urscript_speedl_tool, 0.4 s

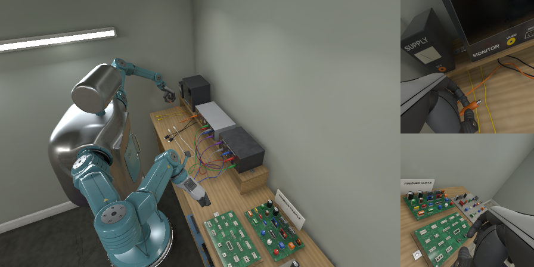R -27 720 481, 15 98 14, 68 0 -73, 11, tips 17 28 106, 18 66 108, 7 43 74. L -268 814 1409, -8 94 -34, -74 -29 -61, 0, tips 18 -36 106, 19 -56 108, 7 -45 63. Base. Camera 1743, -2 62 78, 100 4 0

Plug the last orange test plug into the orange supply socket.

speedl(in_tool([0.000, 0.000, 0.000, 0.00, 0.00, 0.00]), a=5) # right
rq_move(224) # right
set_thumb([0.000, 0.000, 0.000]) # right
set_index([0.000, 0.000, 0.000]) # right
set_middle([0.000, 0.000, 0.000]) # right
speedl(in_tool([-0.043, -0.054, -0.056, 0.12, 0.48, -1.40]), a=5) # left
rq_move(254) # left
set_thumb([0.000, 0.000, 0.000]) # left
set_index([0.000, 0.000, 0.000]) # left
set_middle([0.000, 0.000, 0.000]) # left
set_base([0.000, 0.000, 0.000])
